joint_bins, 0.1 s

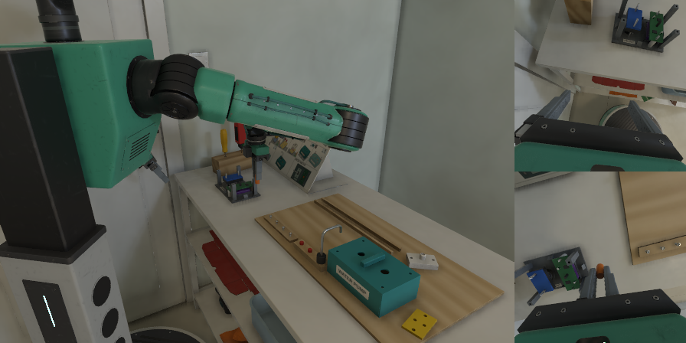R joints 42 67 -61 122 -112 86 -73, 437 -339 117, -2 0 -100, -83 -56 1, 15. L joints 14 23 -43 124 27 -84 3, 450 35 96, 33 -41 -85, -78 -63 0, 110. Torso joints 705. Base. Camera -644 -571 610, 90 19 -40, 20 -98 -3

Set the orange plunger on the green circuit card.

132 115 128 120 127 133 127 0 128 128 128 128 128 128 128 255 128 128 128 128
